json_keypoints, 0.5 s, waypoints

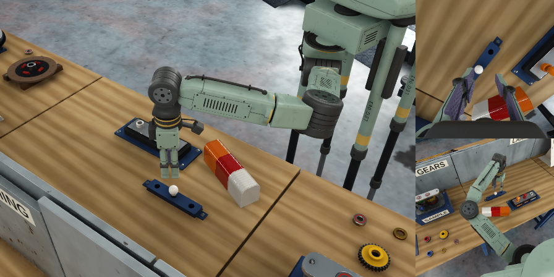R 784 -9 957, 0 0 -100, -61 -79 0, 44. Base. Camera 1209 672 1744, -47 -59 -66, -78 62 1
{"arm": {"points": [784.2, -9.0, 1076.9, 803.3, 16.1, 956.8, 764.5, -34.6, 957.0]}, "base": [0.0, 0.0, 0.000]}

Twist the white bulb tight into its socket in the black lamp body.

{"arm": {"points": [790.4, 7.6, 1045.7, 807.8, 34.7, 925.8, 774.4, -19.6, 925.6]}, "base": [-0.2, 0.1, 0.000]}
